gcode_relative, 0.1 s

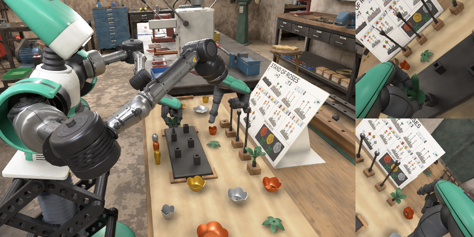R 577 -205 258, 1 0 -100, 94 35 1, 72, tips 15 -12 123, 15 106 124, 6 44 75, -10 40 66, -22 39 59. L 440 66 101, 2 6 -100, -100 -3 -2, 0, tips 16 -36 123, 16 -56 125, 6 -45 63, -10 -43 56, -22 -42 51. Base. Camera 360 -895 598, 9 89 -44, 99 -12 -4

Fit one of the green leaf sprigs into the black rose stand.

T1 G91 G1 X0.0 Y0.0 Z0.0 A0.0 B0.0 C0.0 S71.8
T2 G91 G1 X0.5 Y-0.1 Z-2.6
